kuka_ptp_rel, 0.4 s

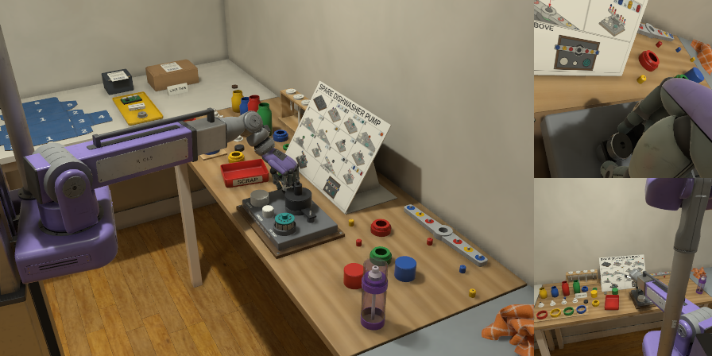R joints -20 85 83 -34 -70 69, 668 135 914, -1 0 -100, 75 -66 -1, 15, tips 15 23 122, 16 73 123, 7 33 80, -9 30 74, -17 31 64. Torso joints 662. Base. Camera 207 -1366 1856, 22 84 -50, 96 -28 -5

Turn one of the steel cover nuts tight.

PTP_REL {A1 7.97, A2 -0.32, A3 -30.4, A4 28.64, A5 17.81, A6 -57.33}
GRIP(14.9)
SET_index({index_x -1.0, index_y -0.6, index_z 0.1})
SET_middle({middle_x -0.4, middle_y 0.5, middle_z 2.0})
SET_ring({ring_x 0.1, ring_y 0.2, ring_z 1.5})
SET_little({little_x -0.3, little_y 1.4, little_z 3.6})
